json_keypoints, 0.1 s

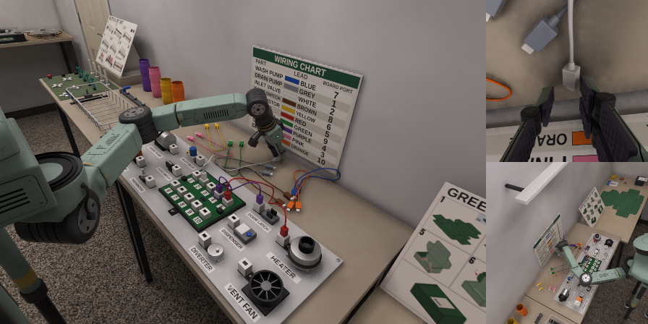R 912 7 895, 45 -12 -88, 25 97 0, 30. Base. Camera 216 -530 1450, 57 60 -57, 74 -67 3
{"arm": {"points": [857.6, 21.2, 1000.8, 905.7, -17.4, 894.9, 918.4, 31.1, 894.8]}, "base": [0.0, 0.0, 0.000]}

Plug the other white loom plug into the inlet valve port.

{"arm": {"points": [852.0, 25.6, 1022.6, 900.2, -13.1, 916.7, 912.9, 35.5, 916.6]}}
